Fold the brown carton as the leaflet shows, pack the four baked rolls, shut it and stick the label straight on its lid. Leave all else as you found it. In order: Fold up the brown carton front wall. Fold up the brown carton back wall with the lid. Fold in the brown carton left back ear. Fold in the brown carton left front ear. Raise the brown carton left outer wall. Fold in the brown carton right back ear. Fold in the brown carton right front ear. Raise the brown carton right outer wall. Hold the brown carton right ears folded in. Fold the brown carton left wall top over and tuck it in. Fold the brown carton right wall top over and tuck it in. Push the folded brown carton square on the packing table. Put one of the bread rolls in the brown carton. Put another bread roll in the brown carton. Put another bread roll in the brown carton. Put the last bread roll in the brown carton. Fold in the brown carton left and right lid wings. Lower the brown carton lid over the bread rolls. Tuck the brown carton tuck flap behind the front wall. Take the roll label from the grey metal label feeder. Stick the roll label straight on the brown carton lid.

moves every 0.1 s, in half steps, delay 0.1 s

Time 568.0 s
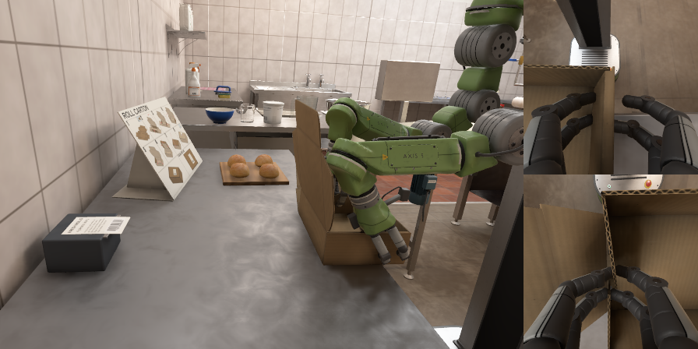C519 R556598475499600500511500401000t517499642i518512646m482504642r482491645e629552496 L577602412550587505510500401032t518522632i518474640m482468641r482508629e621531407

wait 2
Lt500498499i500516494m500522493r500484490
Lt500493497i500525489m500531488r500479485
Lt500492497i500526489m500532487r500478484
Li500524489
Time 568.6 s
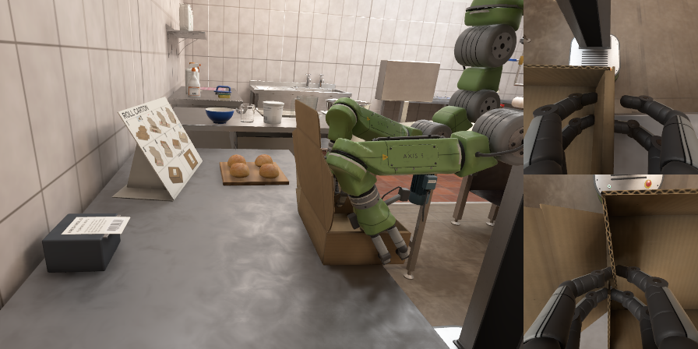C519 R556598475499600500511500401000t517499642i518512646m482504642r482491645e629552496 L577602411550587505510500401027t518519630i518476640m482471640r482508629e621531407

Lt500498499i500519491m500522489
Lt500501500i500515493m500514493r500481487
hold
hold
hold
Lt500499500
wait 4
L499502504503502496500t500502501i500511495m500511495r500483489
